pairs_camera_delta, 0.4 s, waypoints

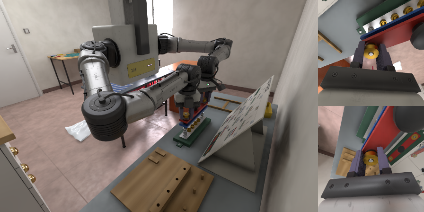R 114 36 639, 4 88 46, 100 -6 3, 29. L 226 -36 766, 4 88 47, -97 15 -21, 29. Base. Camera 472, -4 -88 -47

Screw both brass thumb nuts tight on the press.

R: position x=+0 y=-1 z=+0 rotation rx=+0.9 ry=+20.0 rz=+10.5 grip=+15 | L: position x=+1 y=+0 z=-1 rotation rx=+0.9 ry=+20.0 rz=+10.6 grip=+15 | base forward=+0 left=+0 turn_left=+0.0
